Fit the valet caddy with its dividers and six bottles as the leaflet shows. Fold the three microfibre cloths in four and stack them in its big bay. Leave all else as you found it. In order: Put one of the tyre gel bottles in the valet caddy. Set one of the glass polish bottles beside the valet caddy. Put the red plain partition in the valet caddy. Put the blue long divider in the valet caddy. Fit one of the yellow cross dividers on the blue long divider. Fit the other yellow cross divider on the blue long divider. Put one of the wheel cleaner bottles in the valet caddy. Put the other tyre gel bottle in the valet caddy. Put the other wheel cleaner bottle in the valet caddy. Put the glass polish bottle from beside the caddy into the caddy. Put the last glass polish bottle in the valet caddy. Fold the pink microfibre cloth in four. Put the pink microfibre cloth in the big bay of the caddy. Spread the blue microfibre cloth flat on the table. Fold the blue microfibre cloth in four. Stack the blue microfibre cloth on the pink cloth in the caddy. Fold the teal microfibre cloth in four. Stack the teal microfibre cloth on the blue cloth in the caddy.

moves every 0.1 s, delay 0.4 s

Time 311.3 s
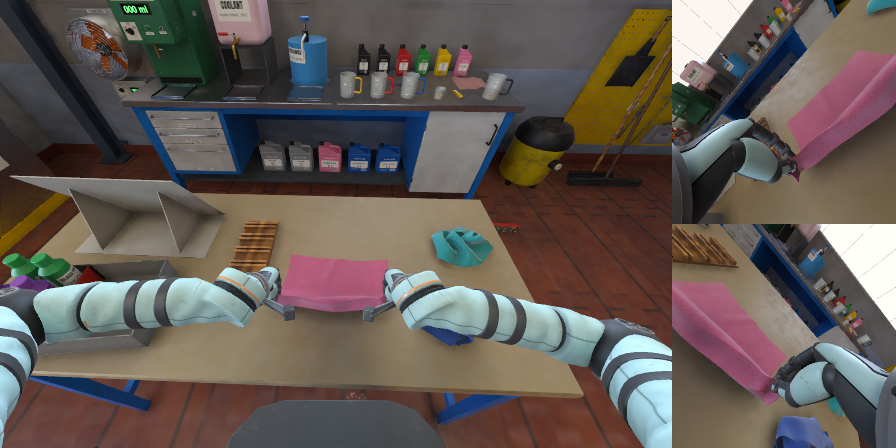C547 R526635321500600499502501600000t516539602i519547605m507542603e598599280 L462634322500600499498499400000t514463603i518452605m502459603e387585285 E500545

hold
hold
R501499499 L501499499
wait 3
R501497503e501495505 L501498503
R501496506499500500500 L501496507499500500500
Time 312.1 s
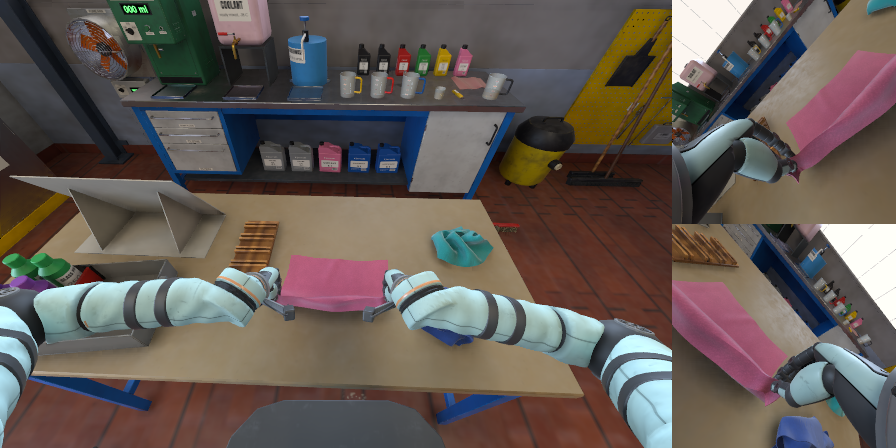C547 R527635321500600499502501600000t516539602i519547605m507542603e599599280 L462634322500600499498499400000t514463603i518452605m502459603e388585285 E500545

R502496509 L501496510498501500500
R502495512498500500500 L502495512498501500500
R502495513 L503495513498500500500
R502494513498500500500 L502495514497500500500e505492509
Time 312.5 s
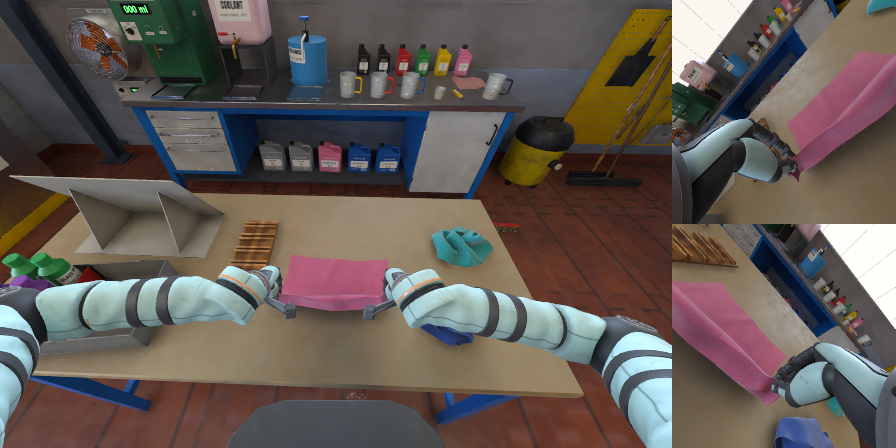C547 R527634322500600498502502600000t516539602i519547605m507542603e599597282 L462634323500600499499499400000t514463603i518452605m502459603e388584286 E500545

R502495513497500500500 L502496514497500500500e505491509
R502497514497500500500 L502497514497500500500
R502499514497500500500 L502499515497501500500
R502501513497500501500 L502501515497501500500
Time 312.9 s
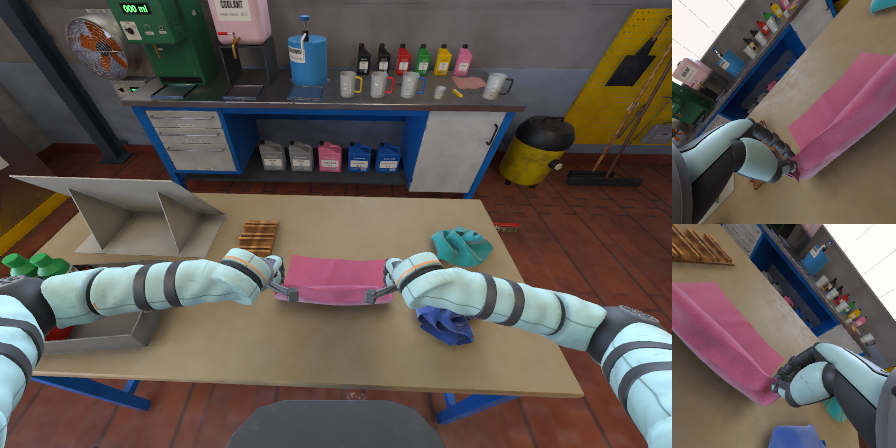C547 R528632328500600495502505600000t516539602i519547605m507542603e598594285 L463632329500600495498495400000t514463603i518452605m502459603e390581289 E500545

R502502513497500501500 L502502514497500500500
R502503514496501500500 L502503514497500500500
R502503514496501500500 L502503514496501500500
R502504513496500500500 L502503513496501500500
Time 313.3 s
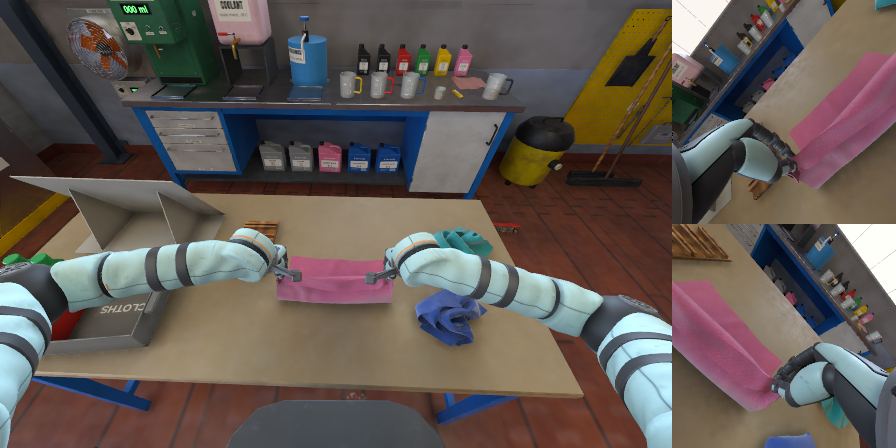C547 R528633334500599490502510599000t516539602i519547605m507542603e597592287 L464633336500599489497489401000t514463603i518452605m502459603e393580292 E500545

R502505512496500500500 L501505513496500500500
R501505512496501500500 L501506513496500500500
R501506512497501500500 L502506513497501500500
R502507511497500500500 L502506512497501500500
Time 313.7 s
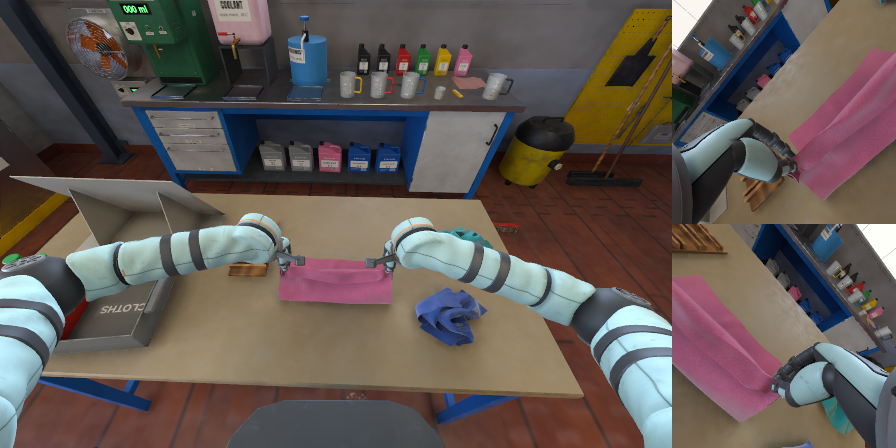C547 R529635341500599483503517599000t516540602i519547605m507542603e595591290 L465635343500599483496483401000t514463603i518452605m502459603e396580295 E500545

R502507510496500501500 L501507511496500500500
R501508510496500501500 L502508511496500500500
R501509510496500500500 L501509511496500501500
R502509509497501500500 L501509510497500500500
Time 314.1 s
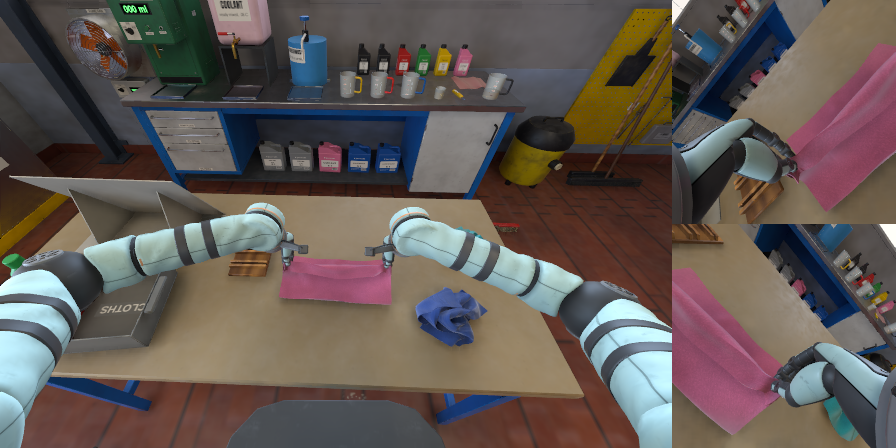C547 R530638346500598478504522597000t516540602i519547605m507542603e593591292 L465638348499598478496478403000t514463604i518452605m502459603e399580297 E500545

R501510509497501500500 L502510509497500500500
R501510508497500500500 L501510509497501500500
R501510507497500500500 L501511508497501500500
R501511506496500500500 L501512507496500501500
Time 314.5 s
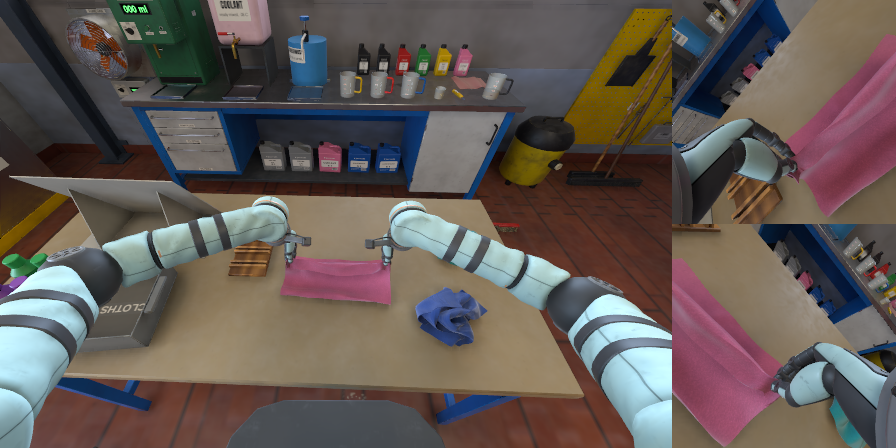C547 R530642350499596471504529596000t516540602i519548605m507542603e589591294 L466642353499596471496471404000t514463604i518452605m502459603e404581299 E500545

R501512506496500500500 L501512507496500501500
R501512505497501500500 L501512506497500500500
R500510504498501500500 L501510505498500500500
R500509503498500501500 L500509504498500500500
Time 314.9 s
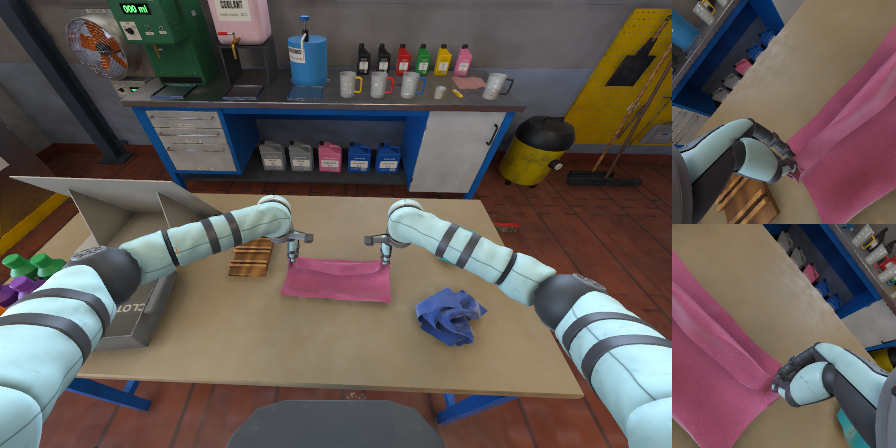C547 R531648354499594466504534594000t516540602i519548605m507542603e585592295 L466648357498594466495466406000t514463604i518452605m502459603e410583301 E500545

R500506502 L500507502
R500504502499500500500 L500504501499501500500
L500501500
L500499500
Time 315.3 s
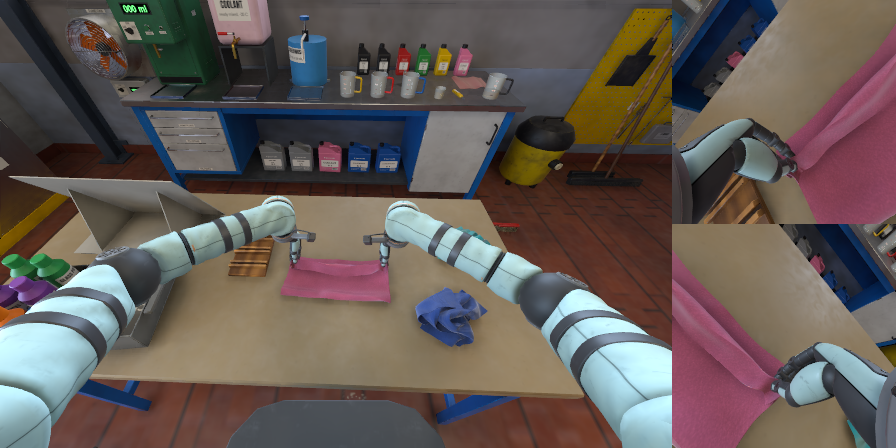C547 R531654357498592461505539592000t516540602i519548605m507542603e580593297 L467654360498592460495460408000t514463604i518452605m502459603e417585302 E500545

hold
hold
hold
Rt502527482
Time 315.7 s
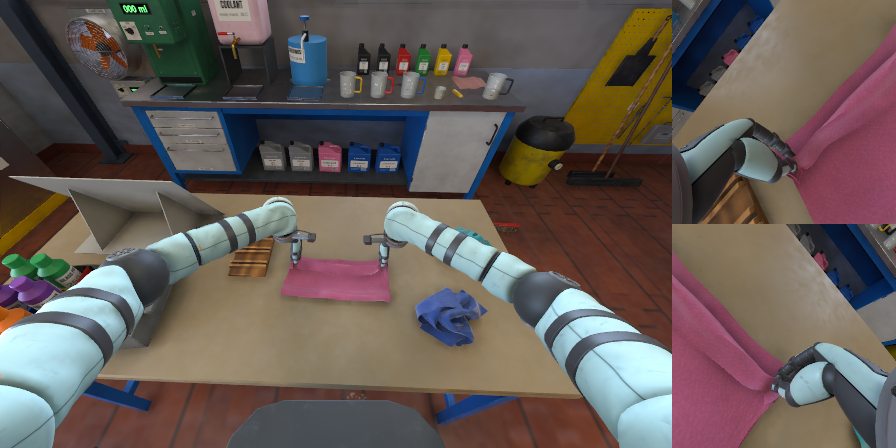C547 R531655358498591460505540591000t516540602i519548605m507542603e579593297 L467656361498591459494459409000t514463604i518452605m502459603e419586303 E500545

Rt500517490i498484492m497498497 Lt503478488i498517492m502501499
Rt497494500i499502498m497511501 Lt500502499i499499499m501489502
Rt496477503i499514500m498520502 Lt499520501i499485500m501479502
Rt496473503i499515500m499520502 Lt498524501i495481500m501480501
Rt498478502i500514501m499514501 Lt499521501i497484500m501486501
Rt500491500i500506500m500505500 Lt499509500i499494500
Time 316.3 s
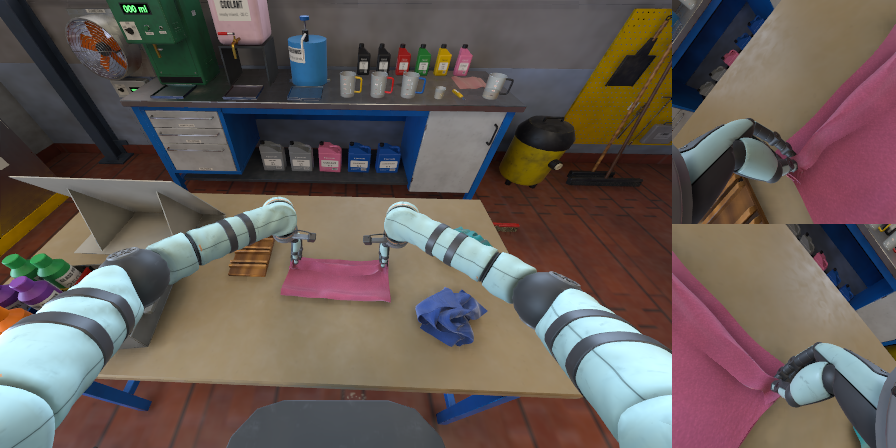C547 R531655358498592460505540591000t516540602i519548605m505543603e579593297 L467656361498591460494460409000t515463603i522454605m503458603e419586303 E500545

Ri500501500 Lt500502500m500499500
hold
hold
hold
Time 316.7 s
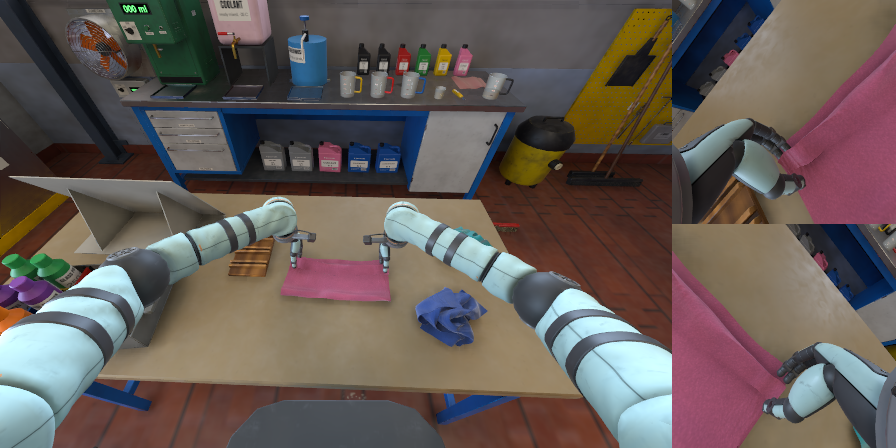C547 R531655357498592460505540591037t512515604i518564605m503564605e579593297 L467656361498591460494459409037t513485604i517436605m504436605e419586303 E500545

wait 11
R500496499 L500495499
R500492500500501500500 L500491500500499500500
R501489502 L500489502
R501487503501500500500 L499488504501500500500
R500487506504500500500 L499488506504500500500
R500489509506500500500 L500489508506500500500
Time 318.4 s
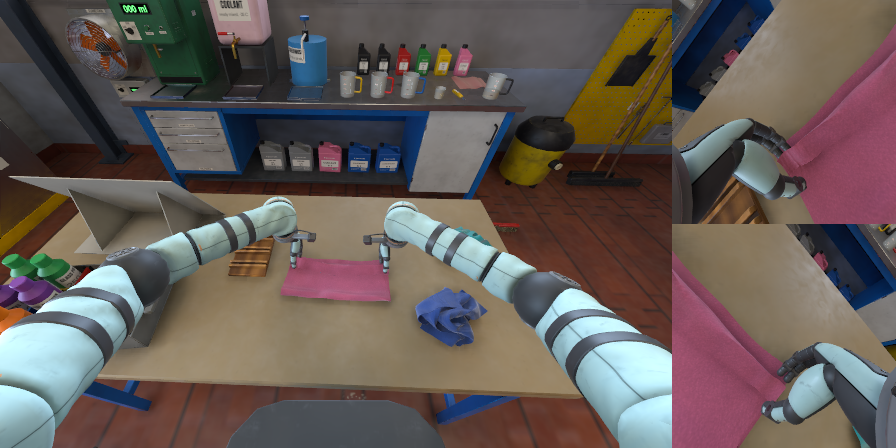C547 R531655358498592460505540591037t513515604i518564605m504564605e579593297 L467655361498591460494460409036t513485604i518436605m504437605e419585303 E500545

R500490509507500499500 L501489508507500500500
R500490509508500499500 L500489509508500500500
R501489508508500500500 L500489508508500499500
R501487506508500500500 L501488507508500499500
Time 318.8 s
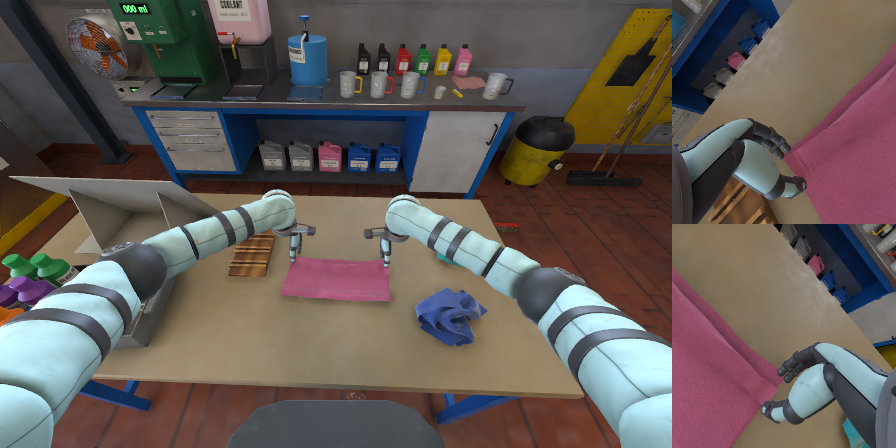C547 R531650360498593462505538592037t513515604i518564605m504564605e580591298 L466651364498592462495462408036t513485604i518436605m504437605e418584304 E500545

R500486504508500499500 L501486504508500500500
R500485502507500499500 L500485502507500500500
R500485501506500500500 L499485501506500500500
R500485500506500500500 L500485500506500499500
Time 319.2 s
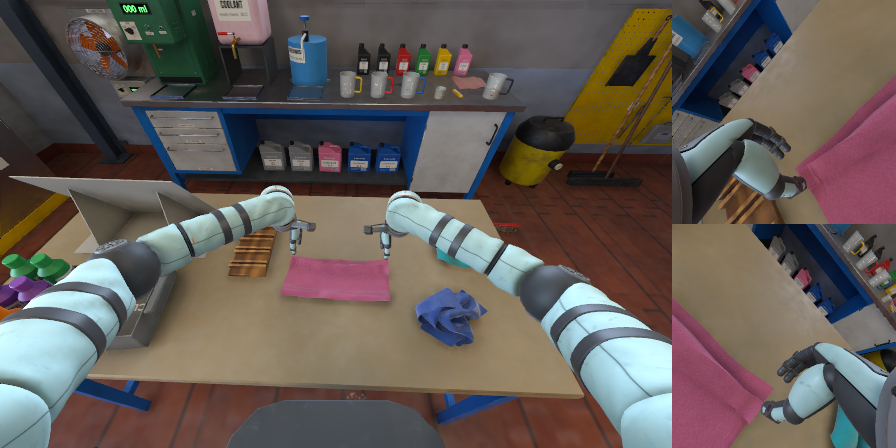C547 R531647365498596473506527596037t513515604i518564605m504564605e581590298 L467646368499596473495473404036t513485604i518436605m504437605e416582304 E500545

R500486499505500500500 L500486500505500499500
R500488499504500500500 L500487499504500500500
R500490500503500500500 L500489499503500500500
R500492500502500500500 L500493499502500500500
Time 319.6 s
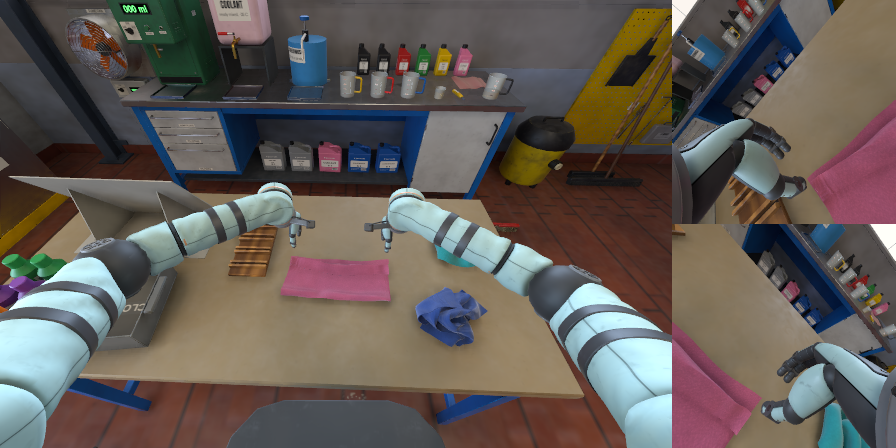C547 R532640367499599485506515599037t513515604i518564605m504564605e584589297 L467640371499599485495484401036t513485604i518436605m504437605e412581303 E500545

L500496499
R500498499501500500500 L500497499501500500500
L500498499
R499498498
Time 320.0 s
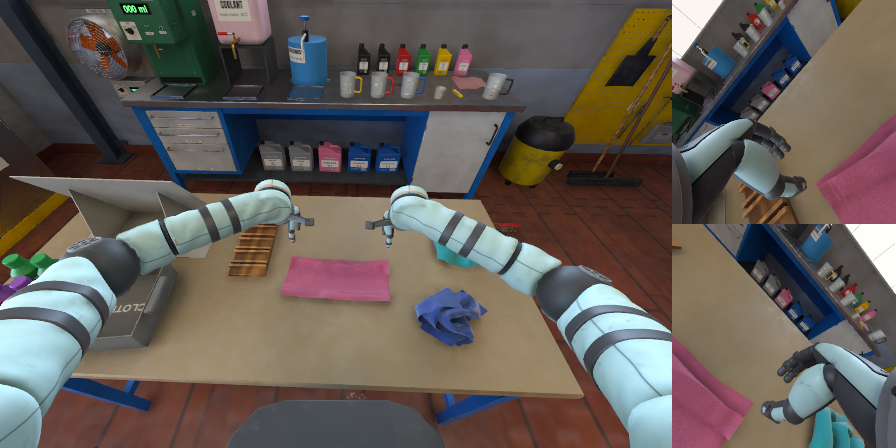C547 R532636367499599490506510599037t513515604i518564605m504564605e586588297 L467636371499599490494490401036t513485604i518436605m504437605e410580303 E500545

hold
hold
R500499493t500501500i500499500 L500499492t500499500
R499499485501500499500t500502500m500498500 L499499485501500500500m500499500
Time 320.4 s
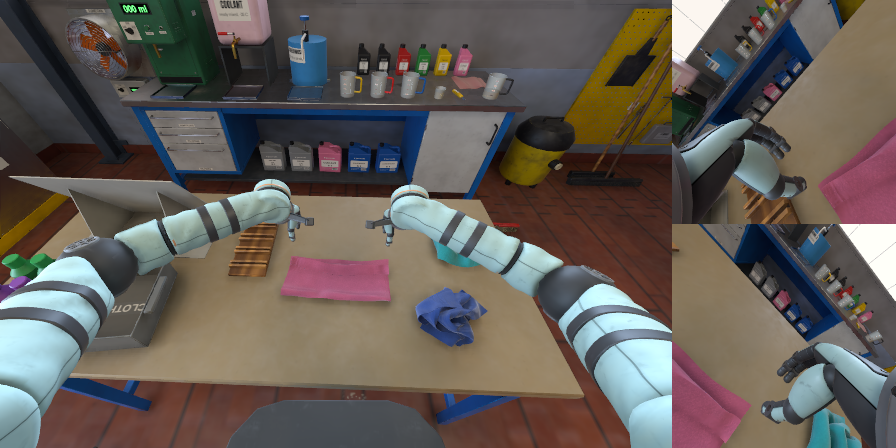C547 R532635367499600491506509599037t513515604i518564605m504564605e586588297 L467635371499600491495491401036t513485604i518436605m504437605e410579303 E500545

R498499479502500499500t500505500i500497500m500499500 L498499480502500500500t500495500i500503500m500501500e487500494
R498499475502500500500t500502500i500499500m500498500e510504492 L498499476502500500500t500499500i500502500
R498500473502500500500t500504500i500497500e510504491 L498499473502500500500t500495500i500503500
R497500473502500500500t501509499i500493499m500496500e509506490 L498500472502500500500t501489498i500507499m500504500
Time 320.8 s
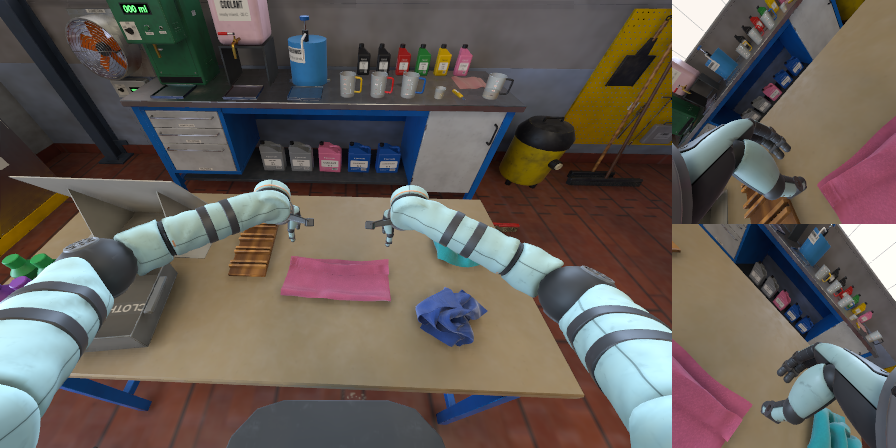C547 R532635366499600491506509599037t513515604i518564605m504564605e587589296 L467635370499600491494491401036t513485604i518436605m504437605e409580302 E500545

R497500473502500500500t500501500i500498500m499500500 L498500472502500499500t500499500i500501500m500500501
R497500472i500501500m500499500 L498500472t500496499i500504500m500502500
R497500472501500499500 L498500472502500500500t499505501i500498501m500501500
R498501473502500499500i500501500m500499500 L498502473
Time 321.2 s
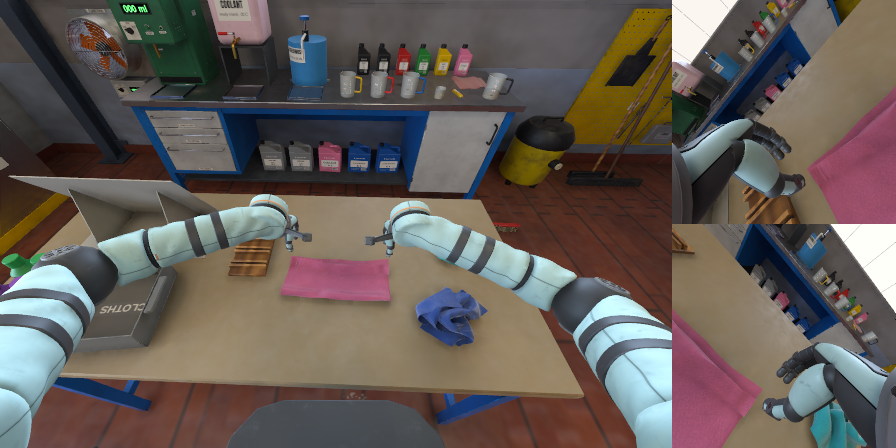C547 R531635356500600495506505600031t513518604i518561605m504562605e591591292 L466635360499600495494495400031t513482604i518438605m504437605e402580299 E500545

R498506475502500500500 L499507475501500500500
R498513478 L499513478501500500500t500502500
R498519483 L499518483
R499523488500500500500 L499522489
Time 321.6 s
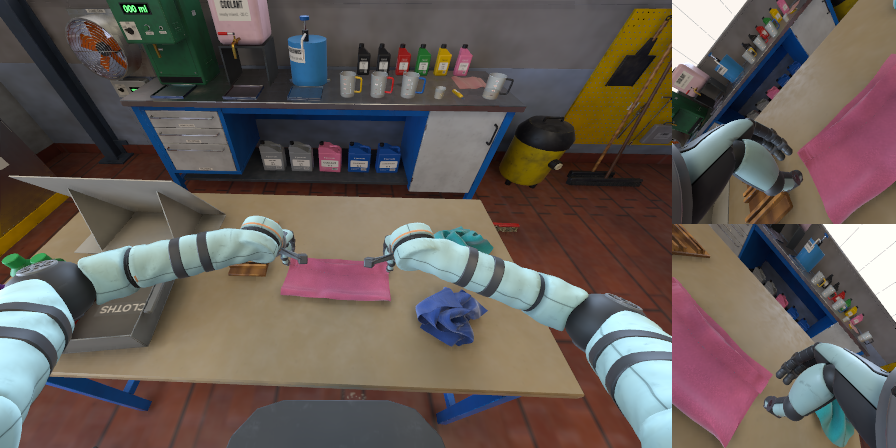C547 R529636344500600498506502600028t513520604i518560605m504561605e595594287 L465636348500600498494498400024t513477604i518442605m504439605e396583294 E500545

R500525492e499507494 L500525493
R500525495e498505496 L500525495e504510496
R500522498 L500522497e504508497
R500519499 L500519499e504508497
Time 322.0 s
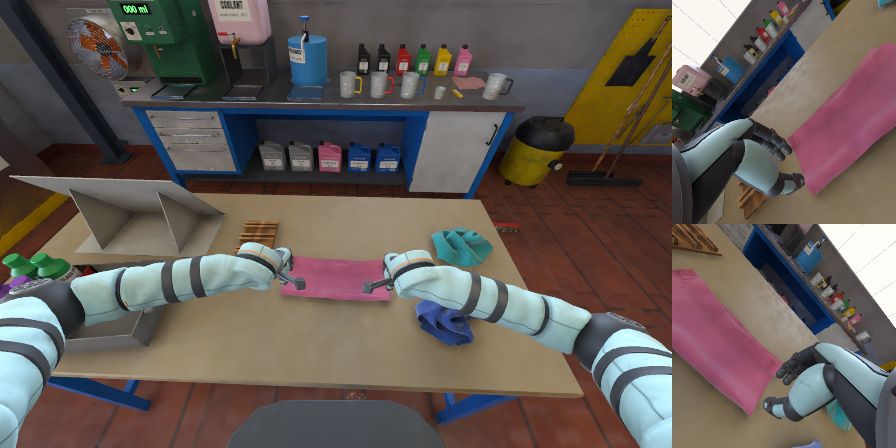C547 R529643335500600500506500600028t513519604i518560605m503560605e596600281 L465643339500600500495500400028t512481604i518440606m504440605e394589288 E500545

R500515499 L500515499e504507497
R500510499 L500510498e503504498
R500504499 L500504499
hold
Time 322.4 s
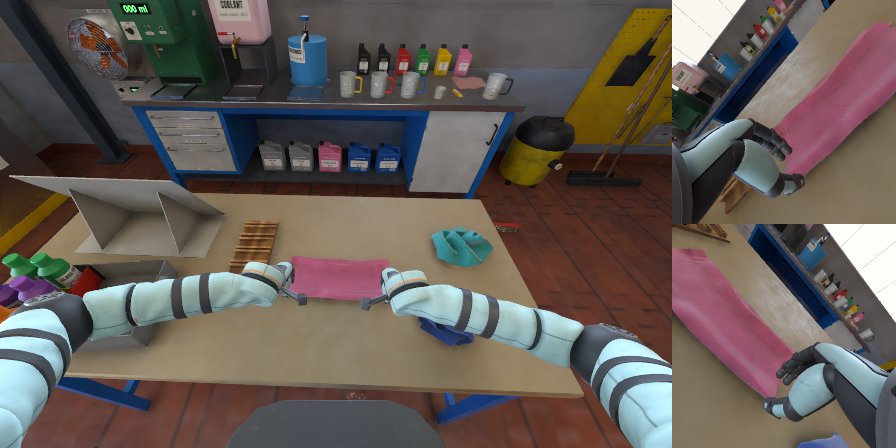C547 R529653333501600500506500600028t513519604i518560605m503560605e595602279 L465653337500600500494500400028t512481604i518440606m504440605e395592287 E500545

hold
hold
L500499499
R500499499t500502500i500499500 Lt500498500i500503499
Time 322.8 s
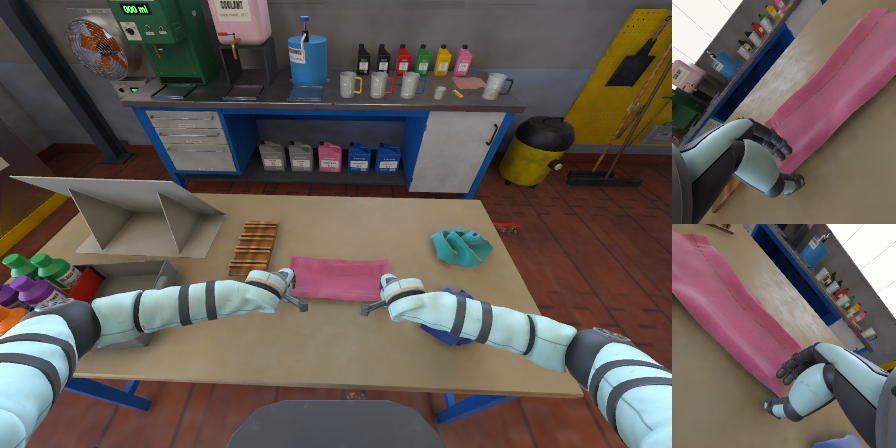C547 R529658333500600500506500600028t513519604i518560605m503560605e595603279 L465658337500600500494500400028t512481604i518440606m504440605e397595286 E500545

R500500499t500508499i500495499m500498500 L500500499t501493499i500506499m500502500
R500500499t500502500i500499500m500499500 Lt500498500i500502500m500501500
Rt500508498i500494499m500497499 Lt500501500i500499500m500501500
Rt500499501i500500501m500498501 L500499499t500501500i500499500m500502500
Rt500501500i500499500m500499500 Lt500498500i500502500m500501500
Rt501507499i500496499m500497500 Lt501489498i499508498m500503499
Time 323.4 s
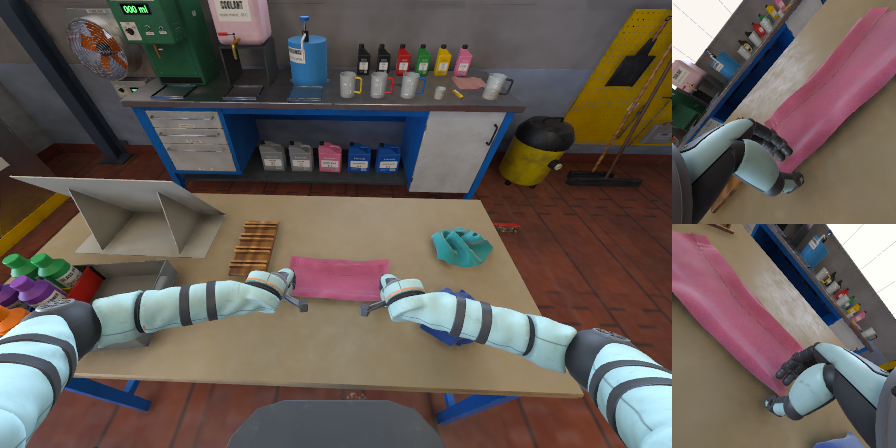C547 R529659333500600500506500600022t513524604i518557605m503559605e594603279 L465659337500600500494500400022t513477604i518444605m504441605e397595286 E500545

Rt500498500i500501500m500499500 Lt500499500i500501500m500501500
Rt500498501i500499501m500498501 Lt501491498i500505499m500504499
Rt499499500i500501500m500499500 Lt499503501i500498501m500501501
Rt500508498i500495499m500497499 Lt500498500i500501500m500501500
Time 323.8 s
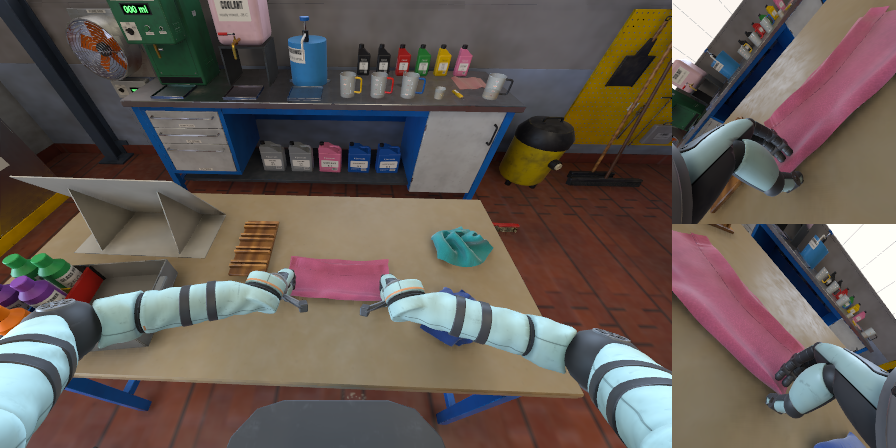C547 R529659333500600500506500600018t513526604i518555605m503557605e594603279 L465659337500600500494500400019t513476604i518446605m504443605e397595286 E500545

Rt500499500i500499500m500499500 Lt501489497i500507498m500504499
Rt500499501i500499501m500498500 Lt500499500i500501500m500501500
Rt500499501i499500500m500499500 Lt500491497i500506498m500504499
Rt501511497i500493498m500496499 Lt499506502i500497501m500499501
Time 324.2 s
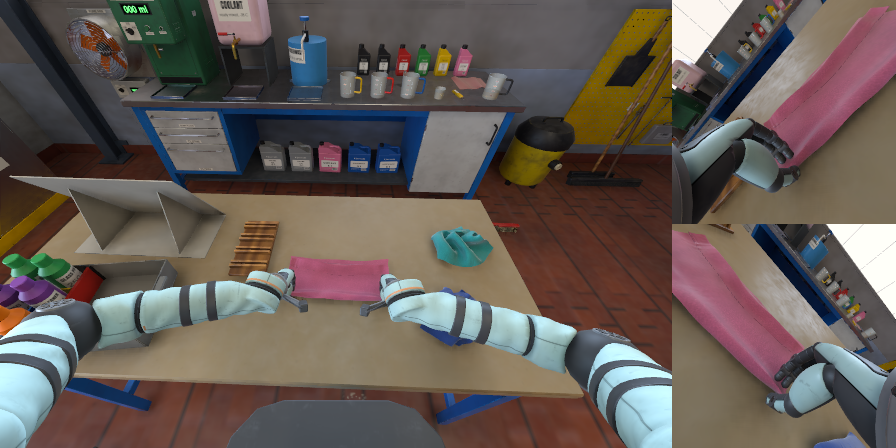C547 R529659333500600500506500600017t513526604i518554605m503555605e594603279 L465659337500600500494500400013t513472603i518447605m504445605e397595286 E500545

Rt500502500i500497500m500499500 Lt500497500i500502500m500501500
Rt501508497i500494498m500497499 Lt501490497i499506498m500504499
Rt500497501i500502500m500500501 Lt503477489i499515494m500509497
Rt501510497i500494498m500496499 Lt503477488i499516493m500509496
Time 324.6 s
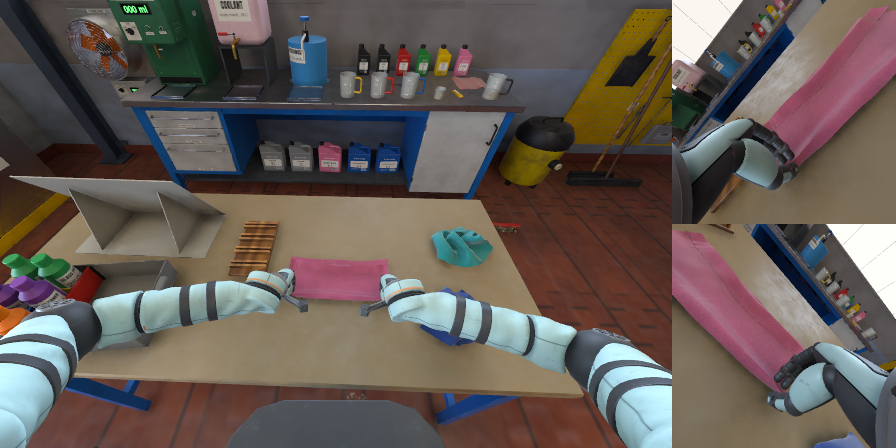C547 R529659333500600500506500600013t513527604i517552605m503553605e594603279 L465659337500600500494500400004t513466602i518452604m504448604e397595286 E500545

Rt502519492i499488495m500493497 Lt502481490i500514494m500506497
Rt503526486i499482492m501490495 Lt503479489i499516493m500506498
Rt503526485i499481491m501491496 Lt503476487i498518492m500506498
Rt504526484i500480490m500493497 Lt503474485i498520491m500508497
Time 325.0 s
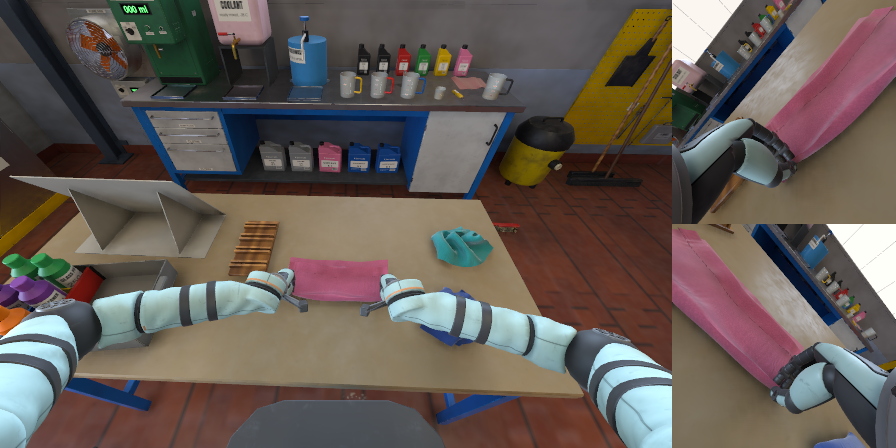C547 R529659333500600500506500600003t514533603i518548604m503550605e594603279 L465659337500600500494500400000t513464602i517452604m504452603e397595286 E500545

Rt504528483i499479490m500493497 Lt505472483i499522489m501509496
Ri499479489m500492496 Lt504470482i498523488
Rt504529482i499478489
Lt504470481m500509496
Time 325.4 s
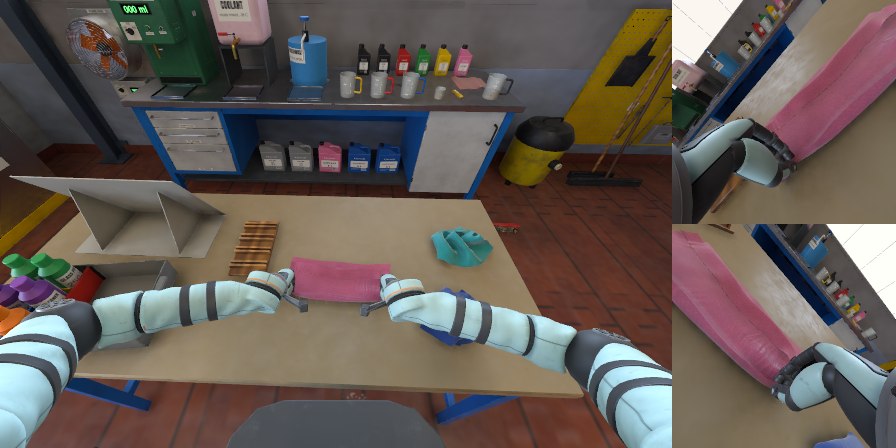C547 R529659333500600500506500600000t514536602i517547604m504545603e594603279 L465659337500600500494500400000t514464602i518452605m503453603e397595286 E500545

Rt504529482m501493497 Lt504470481i498524488
Ri498477488
Lt504469481m500509495
Rm500492496 Li498524487
Rt504530481 Li498525487
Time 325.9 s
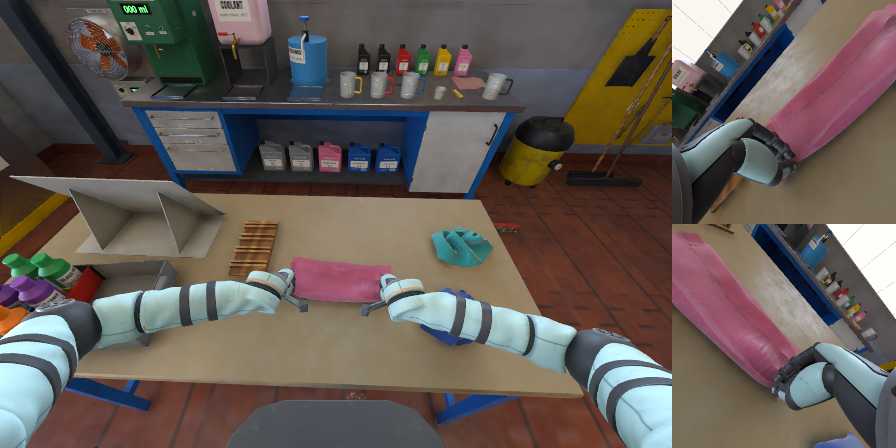C547 R529659333500600500506500600000t514537602i518546604m503543602e594603279 L465659337500600500494500400000t514464603i518452605m504454604e397595286 E500545

Ri498477487 Lm501509495
Lt505468480
R500498499 L500498499
R500493500 L500493500
R501487501 L500487501
R501481501 L499481502
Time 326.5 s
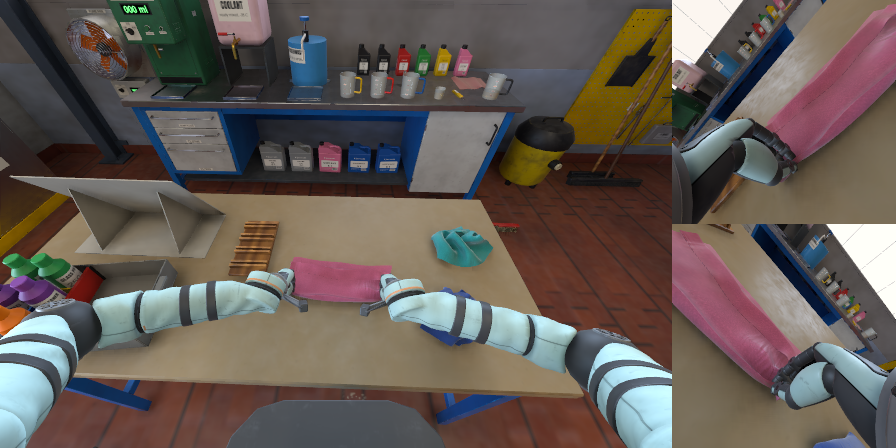C547 R529659333500600500506500600000t514537602i518546605m505543603e594603279 L465659337500600500494500400000t514465603i518453605m503455604e397595286 E500545

R500477502 L500477502
R500475505 L500476503
R500475507 L499475506
R500475510 L499475509
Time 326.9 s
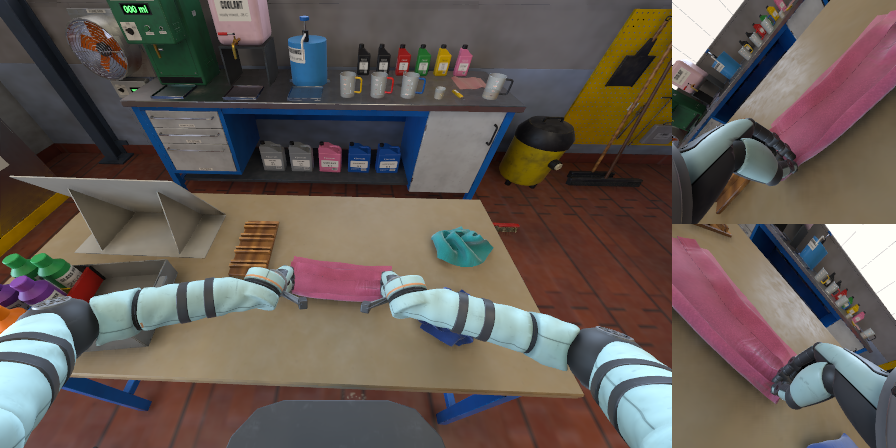C547 R529655334500600500506500600000t514537602i518546605m505543603e595603279 L465655338500600500495500400000t514464603i518453605m503455604e396594286 E500545

R500477513e500488513 L499477511e500486510
R500478515501499500500 L499478513e501486510
R500479516 L499479515500499500500e502487510
R500479517500499500500 L500479515
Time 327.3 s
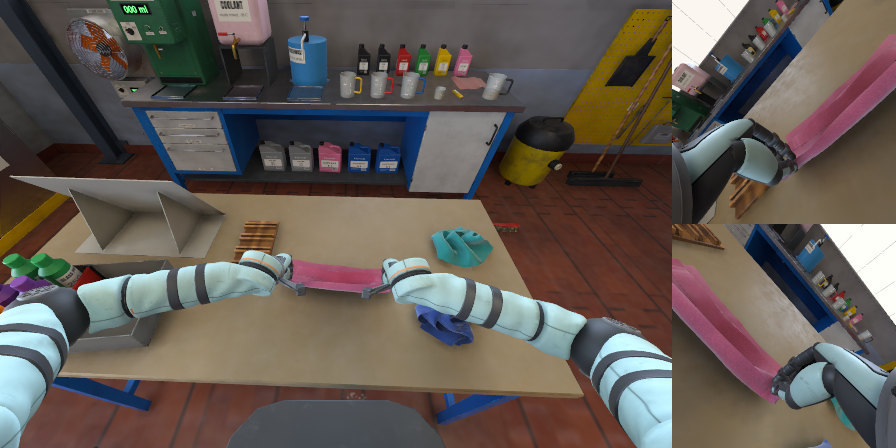C547 R529643337500600500506500600000t515537602i518546605m505543603e596599283 L464644341500600500494500400000t514465603i518453605m503455604e394588289 E500545

R499480517 L500480515
R499479517 L499479515501499500500
R499480517 L499480516
R499481517500499500500 L499481517
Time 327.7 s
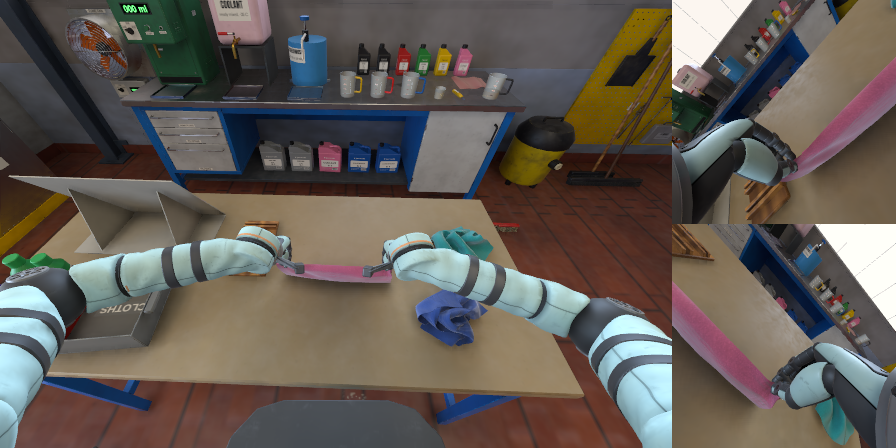C547 R529635344500600500505500600000t515537602i518546605m505543603e595594287 L464635347500600500495500400000t514465603i518453605m503455604e395583292 E500545

R500482519 L499481517
R500482520501499500500 L499482518500499500500
R499483520 L499483519
R499484520 L499484519
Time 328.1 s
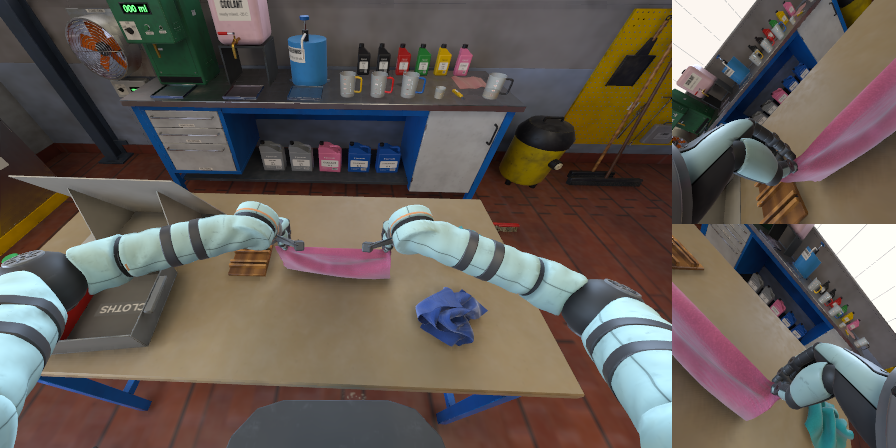C547 R528627352500600500504500600000t515537602i518546605m505543603e593590292 L464627354500600500496500400000t514464603i518453605m503455604e396578296 E500545

R499484520500499500500 L499484519501499501500
R499486518 L499485517
R500488515 L499488514
R500490511 L499490511
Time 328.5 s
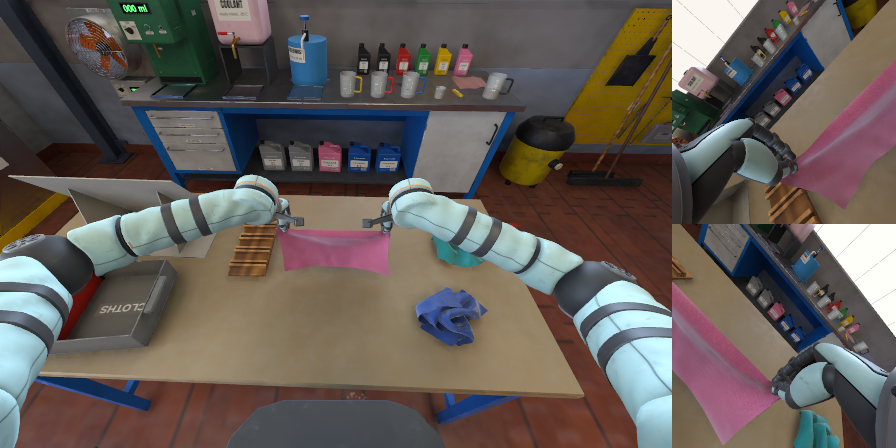C547 R528620361500600500503500600000t515537602i518546605m505543603e590585297 L463620363500600500497500400000t514464603i518453605m503455604e398574299 E500545

R499492508 L499492508500499500500
hold
R500498500
hold
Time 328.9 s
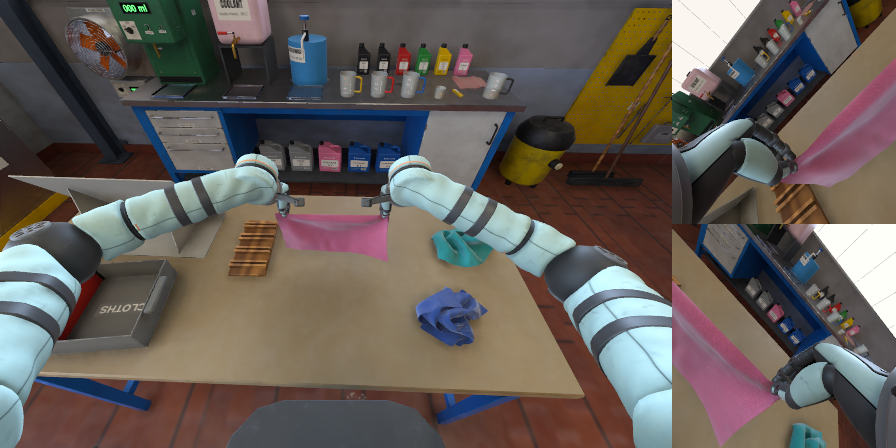C547 R527615369500600500502500600000t515537602i518546605m505543603e587581300 L463615370500600500498500400000t514465603i518453605m503455604e402571302 E500545

L500498499
hold
hold
hold
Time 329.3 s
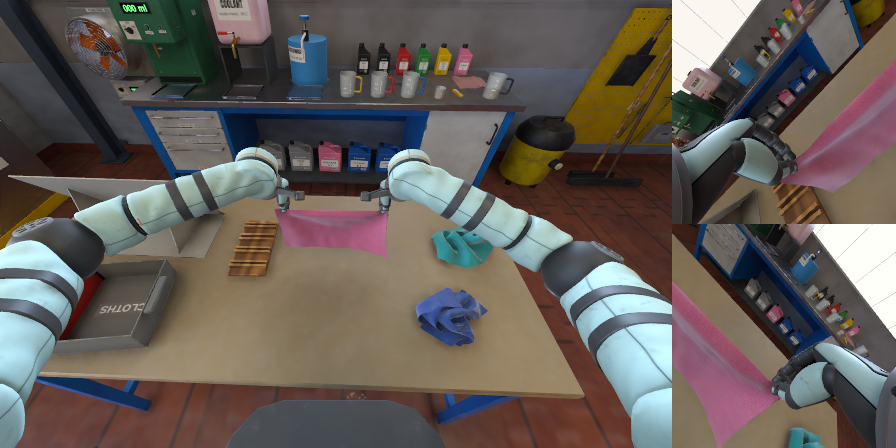C547 R527614371500600500502500600000t515537602i518546605m505543603e585580302 L463613372499600500499500400000t514465603i518453605m503455604e403570303 E500545

hold
hold
hold
hold
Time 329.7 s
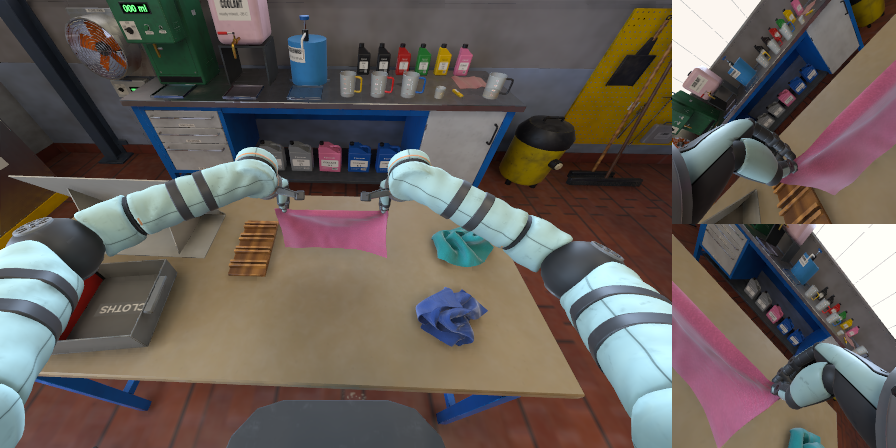C547 R527614371500600500502500600000t515537602i518546605m505543603e585580302 L463613372499600500499500400000t514464603i518453605m503455604e403570303 E500545

hold
hold
hold
R501502497 L500503497
